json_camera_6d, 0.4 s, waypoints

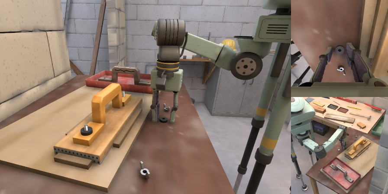R 59 59 544, -2 93 38, -95 -14 28, 40. Base. Camera 1169, 2 -92 -38
{"arm": {"position": [0.059, 0.059, 0.544], "rotation": [-0.315, 0.351, -0.882, -0.949, -0.138, 0.284], "gripper": 0.040}, "base": [0.000, 0.000, 0.000]}

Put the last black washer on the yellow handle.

{"arm": {"position": [0.059, 0.058, 0.544], "rotation": [-0.314, 0.351, -0.882, -0.949, -0.138, 0.283], "gripper": 0.000}, "base": [0.000, 0.000, 0.000]}
